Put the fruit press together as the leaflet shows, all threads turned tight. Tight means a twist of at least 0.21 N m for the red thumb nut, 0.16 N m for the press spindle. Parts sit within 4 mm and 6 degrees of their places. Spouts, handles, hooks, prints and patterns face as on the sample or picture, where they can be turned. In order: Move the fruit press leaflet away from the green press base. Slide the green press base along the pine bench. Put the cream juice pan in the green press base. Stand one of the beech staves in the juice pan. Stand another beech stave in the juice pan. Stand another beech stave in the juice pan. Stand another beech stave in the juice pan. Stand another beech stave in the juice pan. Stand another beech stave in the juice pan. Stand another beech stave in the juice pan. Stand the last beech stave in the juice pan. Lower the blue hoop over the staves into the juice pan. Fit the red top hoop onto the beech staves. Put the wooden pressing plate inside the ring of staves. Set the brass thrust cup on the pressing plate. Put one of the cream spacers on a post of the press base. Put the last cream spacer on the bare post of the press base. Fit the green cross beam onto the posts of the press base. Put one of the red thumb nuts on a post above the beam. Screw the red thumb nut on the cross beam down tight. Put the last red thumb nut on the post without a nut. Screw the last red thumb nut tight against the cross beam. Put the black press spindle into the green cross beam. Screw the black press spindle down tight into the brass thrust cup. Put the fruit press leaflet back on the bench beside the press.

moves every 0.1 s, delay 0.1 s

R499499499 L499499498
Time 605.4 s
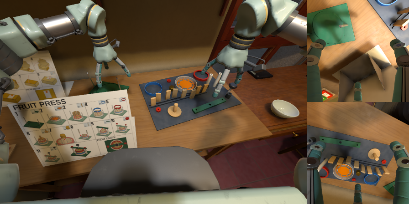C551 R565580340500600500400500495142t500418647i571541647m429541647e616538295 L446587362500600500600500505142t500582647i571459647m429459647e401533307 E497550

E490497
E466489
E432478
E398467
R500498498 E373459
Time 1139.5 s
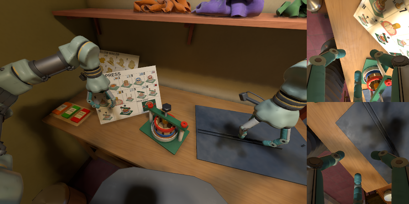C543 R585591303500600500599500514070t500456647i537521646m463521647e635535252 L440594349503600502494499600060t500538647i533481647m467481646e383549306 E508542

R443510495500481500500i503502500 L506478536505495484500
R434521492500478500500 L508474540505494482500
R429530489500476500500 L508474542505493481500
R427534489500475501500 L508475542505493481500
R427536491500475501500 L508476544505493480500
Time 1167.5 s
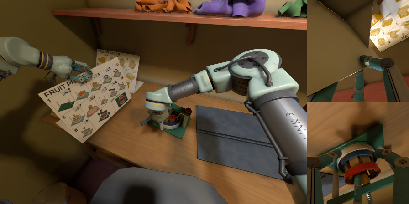C543 R507625348514591540489461592080t500452647i542524646m458524647e559536311 L419570371549564559424500565000t500513645i503497646m493501645e364564280 E508542

R500501498
R501500498500500500500
hold
R501499497
R500499497
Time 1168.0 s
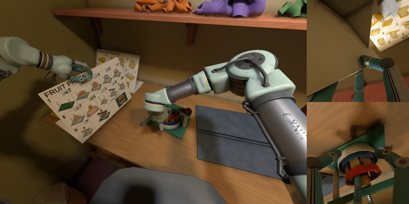C543 R507626348515591540490462592080t500452647i542524646m458524647e558537311 L419570371550564559424500565000t500513645i503497646m493501645e364564280 E508542

R499498496
R499498496
R499498495
hold
R500499497
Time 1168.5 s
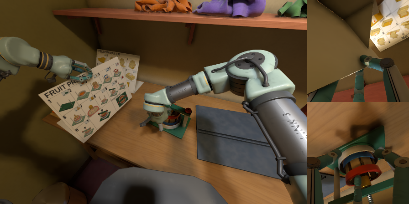C543 R507626347515591540490462592080t500452647i542524646m458524647e558537311 L419570371550564559424500565000t500513645i503497646m493501645e364564280 E508542

hold
hold
R501498499
R502497501
R502496503
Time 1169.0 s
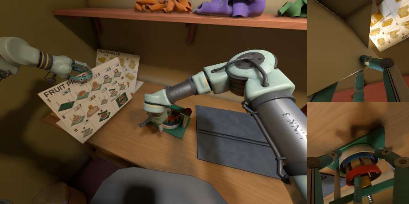C543 R507626347515591540489462592080t500452647i542524646m458524647e558537311 L419570371550564559424500565000t500513645i503497646m493501645e364564280 E508542

R503497504
R504498505
R504499505
R504501505
R503502504
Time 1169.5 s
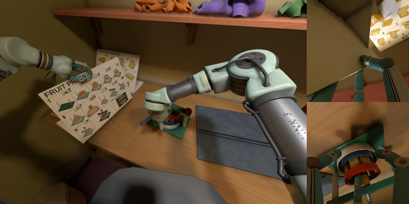C543 R507625349515591540489462592080t500452647i542524646m458524647e558537311 L419570371550564559424500565000t500513645i503497646m493501645e364564280 E508542

R503504502
R502503501
R501503499
R500502498
hold
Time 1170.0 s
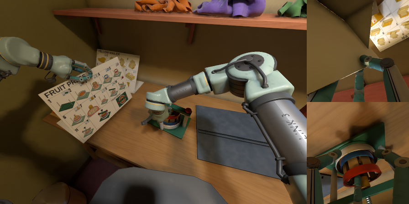C543 R508627350515591540490462592080t500452647i542524646m458524647e558538311 L419570371550564559424500565000t500513645i503497646m493501645e364564279 E508542

R500500497
R499499496
R499499495e500506501
R499499495e500505501
R499499496
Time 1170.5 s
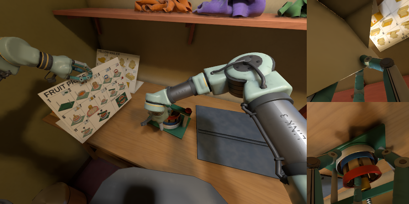C543 R508628350515590540489462592080t500452647i542524646m458524647e558539311 L419570371550564559424500565000t500513645i503497646m493501645e364564279 E508542

R500499496
R499499496
hold
hold
hold
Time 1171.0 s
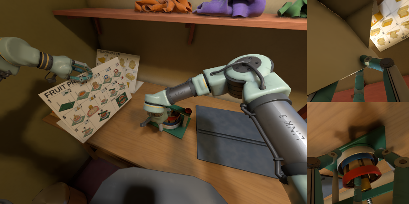C543 R507628349515591540489462592080t500452647i542524646m458524647e558539311 L419570371550564559424500565000t500513645i503497646m493501645e364564279 E508542

R501498499
R502494501
R503490502
R501484498
R498481491
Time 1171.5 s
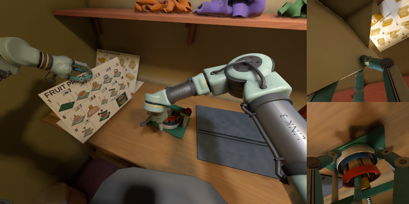C543 R507627349515591540489462592080t500452647i542524646m458524647e558539311 L419570371550564559424500565000t500513645i503497646m493501645e364564279 E508542

R495481487
R494485487
R496491491
hold
hold
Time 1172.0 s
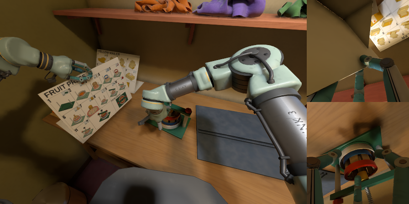C543 R505621346515590540489461592080t500452647i542524646m458524647e558533310 L419570371550564559424500565000t500513645i503497646m493501645e364564280 E508542

hold
hold
R501492498
R501483498
R504469497499500501500
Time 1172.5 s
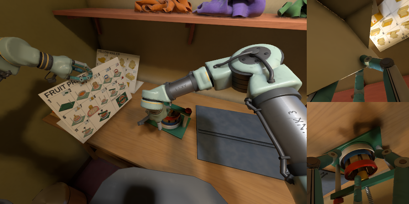C543 R505620345515591540489462592080t500452647i542524646m458524647e557533310 L419570371550564559424500565000t500513645i503497646m493501645e364564279 E508542

R508458496499501501500
R511449495498501502500
R513448493498502502500
R519460487496502503500
R525479480495504503500
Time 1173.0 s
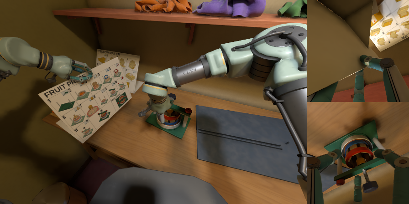C543 R508604344514591538491463593080t500452647i542524646m458524647e563522306 L419570371550564559424500565000t500513645i503497646m493501645e364564279 E508542

R532505473493505504500
R534527470492505505500
R536544467492505505500e540535502
R537553464491506505500
R540555462491506505500
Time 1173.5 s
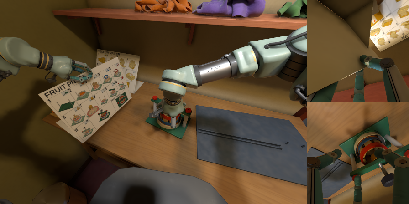C543 R520606334511595528499472596080t500452647i542524646m458524647e578523303 L419570371550564559424500565000t500513645i503497646m493501645e364564280 E508542

R543552463490507505500
R547542466490507505500
R548529472490507505500
R548507481491506505500
R546488491491506504500
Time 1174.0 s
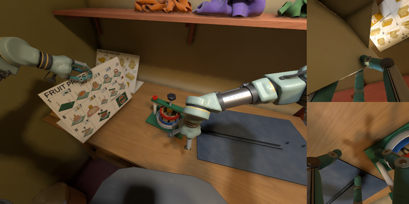C543 R537626319505599514510486598080t500452647i542524646m458524647e597539299 L419570371550564559424500565000t500513645i503497646m493501645e364564279 E508542

R541471500493505503500
R537462506494504503500
R533461509495503502500
R530463508495503502500
R522471506
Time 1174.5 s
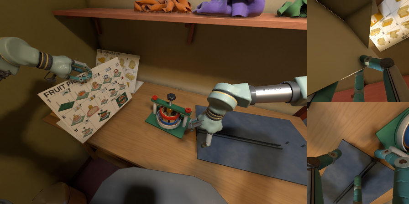C543 R554617319501600503517497598080t500452647i542524646m458524647e613534286 L419570371550564559424500565000t500513645i503497646m493501645e363564280 E508542

R514477502
R507487500499501500500
hold
R501498499
hold
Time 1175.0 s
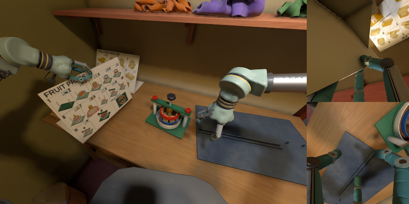C543 R560608320500600500520500598080t500452647i542524646m458524647e616529281 L419570371550564559424500565000t500513645i503497646m493501645e363564280 E508542

hold
L503495497500501501500
L504493496500502502500
L507490492499505503500
L508488489498507504500
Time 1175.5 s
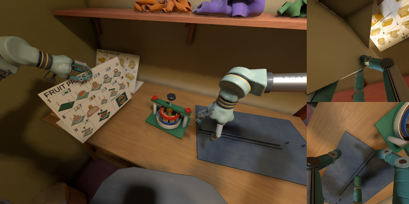C543 R560608320500600500520500598080t500452647i542524646m458524647e616529281 L419569371549565558424499565000t500513645i503497646m493501645e364563280 E508542

L510488485497509505500
L510488483497511506500
L512487480497513507500
L513486478497515507500
L515484474497517508500
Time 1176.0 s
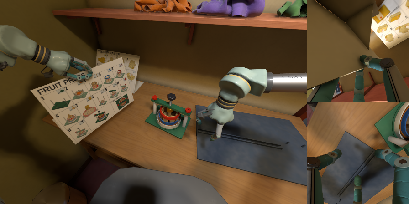C543 R560608320500600500520500598080t500452647i542524646m458524647e616529281 L423565366552570549434496575000t500513645i502497646m493501645e365560283 E508542

L517484472496520508500
L519484470496522508500
L519486470495523507500
L520486470496523506500
L521487471496523504500
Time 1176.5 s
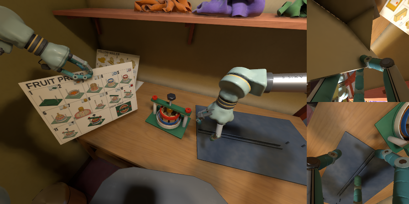C543 R560608320500600500520500598080t500452647i542524646m458524647e616529281 L430560354555578530458495591000t500513645i502497646m493501645e368555288 E508542

L523486473496523503500
L525487475496524502500
L527486478496524501500
L529486481496524500500
L531486483496524499500
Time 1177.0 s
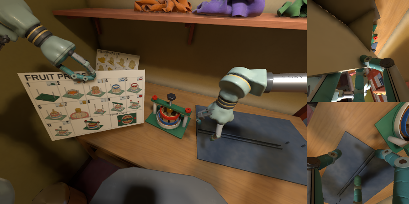C543 R560608320500600500520500598080t500452647i542524646m458524647e616529281 L439555343557582505492499600000t500513645i502497646m493501645e373550294 E508542

L533488485497524497500
L534493486497523496500
L534498486497523495500
L533506486496522494500
L532513486496522493500
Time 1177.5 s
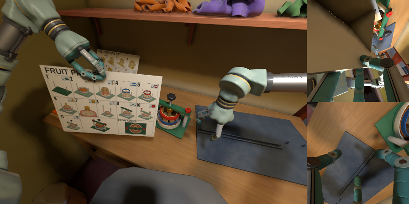C543 R560608320500600500520500598080t500452647i542524646m458524647e615529281 L452552336558579481526504596000t500513645i502497646m493501645e382547304 E508542

L531519487497520492500
L529521487497519492500
L525522488498517492500
L521522488498514492500
L517523489498512493500
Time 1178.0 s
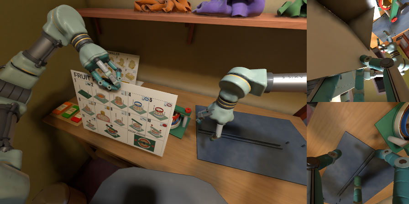C543 R560608320500600500520500598080t500452647i542524646m458524647e615529281 L465560330557572460554504584000t500513645i502498646m493501645e389554310 E508542

L514523490498509494500
L511521491498508495500
L508518492499506496500
L505513494499504497500
L503509496500502498500
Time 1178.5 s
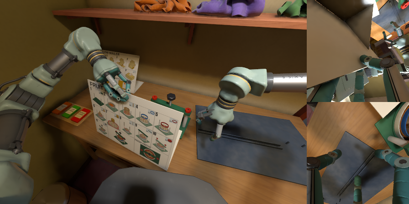C543 R560608320500600500520500598080t500452647i542524646m458524647e615529281 L471569326557565450566501575000t500513645i502498646m493501645e392562312 E508542

hold
L501500498
hold
hold
hold
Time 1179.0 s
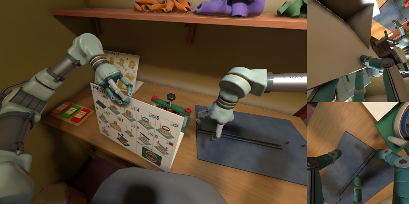C543 R560608320500600500520500598080t500452647i542524646m458524647e615529281 L472572326557564449567500574000t500513645i502498646m493501645e392564312 E508542

L500498498500501500500
L499498498
hold
L499499498
hold
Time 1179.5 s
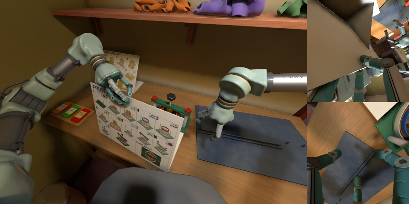C543 R560608320500600500520500598080t500452647i542524646m458524647e615529281 L471572326557564448568500574000t500513645i502498646m493501645e392564312 E508542

hold
hold
L500503500
L499509501
L498515501
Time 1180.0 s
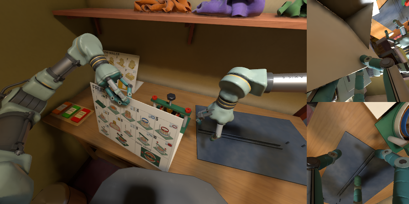C543 R560608320500600500520500598080t500452647i542524646m458524647e615529281 L471572325557564448568500574000t500513645i502498646m493501645e392564312 E508542

L497517501
L500516503
L504514507
L509510514m523508484
L513508519
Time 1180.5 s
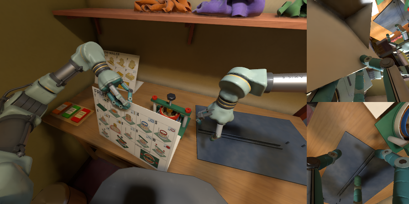C543 R560608320500600500520500598080t500452647i542524646m458524647e616529281 L471579327557564448568500574000t500513645i502497646m493501645e392568311 E508542

L514507522
L515508522
L514509521
L513510520
L512510518
